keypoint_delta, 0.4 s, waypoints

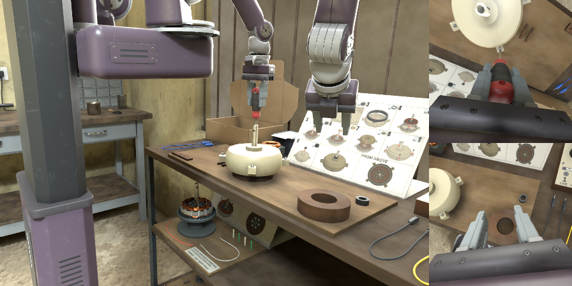R 268 132 703, 31 76 57, 89 -2 -46, 46. L 141 121 1052, -1 100 0, -79 -1 61, 32. Base. Camera 352, 0 24 97, 100 -1 0

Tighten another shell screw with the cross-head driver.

R500500500500500500500500500 L502500499501500455500500543 B500500500
